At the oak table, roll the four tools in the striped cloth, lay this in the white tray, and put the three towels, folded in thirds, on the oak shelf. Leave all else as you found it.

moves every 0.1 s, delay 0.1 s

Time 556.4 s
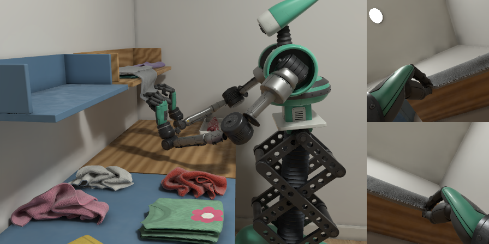C514 R467564671414450490549413505000t515537625i523549625m506552628r490540559l479540554e566580706 L460562617421450535454587520000t512459625i521447626m506448627r491459558l479460553e549583555

R500498500l500501498 L500498499r499499498
R500498500 L500498499i495517492l500499499
Rr499501499l500501499 Lr500499499
Lr500499499
Rr500501499
Rr500501499
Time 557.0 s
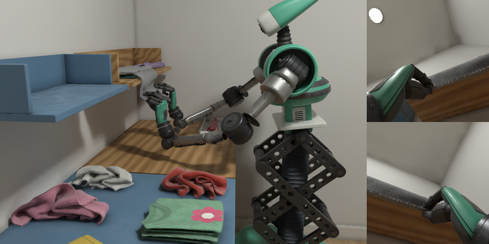C514 R467563671414450490549413505000t515537625i523549625m506552628r490542556l478542551e567580707 L460562617421450535454587520000t512459625i522448626m506448627r490457556l478458551e549583555

hold
R501499500 L501499500
R503497500500500499500 L502497500499500499500
R506493500500500497500 L504493499498500497500
R510488500500500494500 L508488497498500494500
R513483499501500492500 L512484497497500492500
R516480498501499491500 L514480497496501492500
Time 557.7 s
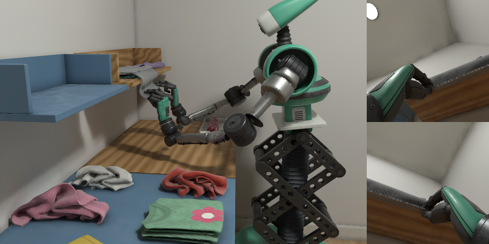C514 R470560671411456490544410505000t515537625i523549625m506552628r490543556l478542551e570580712 L462559616418456536460590518000t512459625i522448626m506448627r490457556l478458551e551583549

R517479498501499490500 L514479497496501491500
R516479499501499489500 L513479497496501490500
R514478499502499488500 L512478498495500489500
R512477499502499487500 L511476498494500488500
R511476499502500486500 L509476498494500487500
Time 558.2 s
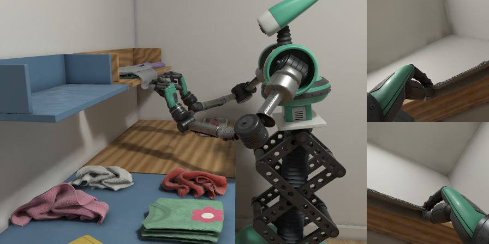C514 R477549670404475488525403503000t515537625i523550625m506552628r490543556l478542551e581577726 L469548615412475540477597511000t513459625i522448626m506448627r490457556l478458551e558581534

R509475499502500485500 L508475498494500487500
R507474500502500484500 L506475498494500486500
R505474500502500484500 L505474498494500486500
R503475500502500484500 L503474499493500486500
R499475501502500484500e497480511 L499474499493500486500
